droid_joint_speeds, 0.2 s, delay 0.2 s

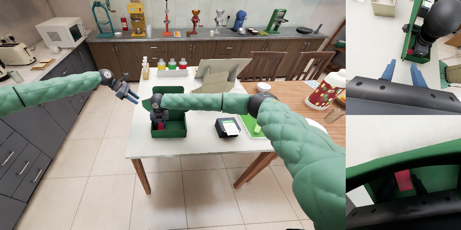R joints 71 20 -95 90 71 -79 73, 755 59 32, 0 -1 -100, -1 -100 1, 45. L joints 78 51 -92 92 121 -55 -63, 827 197 195, -3 -68 -73, -100 0 4, 40. Torso joints 783. Base. Head -2 45. Camera 148 1 744, 70 -3 -71, -4 -100 0

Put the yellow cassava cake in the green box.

[0.18, 0.21, 0.11, 0.28, 0.17, -0.17, -0.01, 0.46, 0.00, 0.00, 0.00, 0.00, 0.00, 0.00, 0.00, 0.63, -0.002, 0.000, 0.000, 0.00, 0.00, 0.00]
